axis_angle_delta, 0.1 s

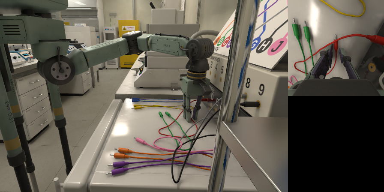R 741 8 19, -2 5 -100, 94 34 0, 20. Base. Camera 638 -609 309, -12 94 -33, 99 13 0

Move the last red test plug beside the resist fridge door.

position: -0.2 0.6 -0.2; rotation: 0.85 0.52 0.05 0.2
